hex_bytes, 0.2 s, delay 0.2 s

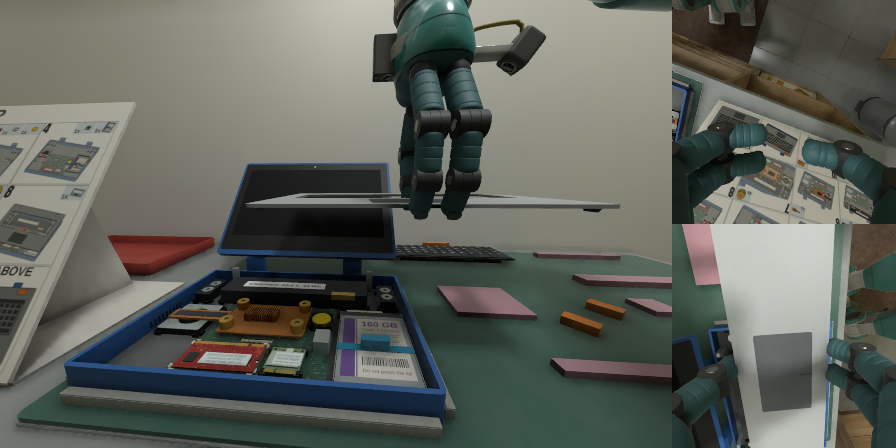R 77 12 204, -1 100 -6, -9 -6 -99, 66, tips 0 -43 145, 12 40 146, -12 40 147. L -400 -85 84, -1 100 0, -97 -1 -25, 24, tips 0 22 129, 12 -20 131, -12 -20 130. Base. Camera 165, 0 18 98, 100 0 0

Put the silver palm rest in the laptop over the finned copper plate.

62E8AC94C800800800972800800800800800800800800800800800800800800800CE9800800800800800800800800800800800800
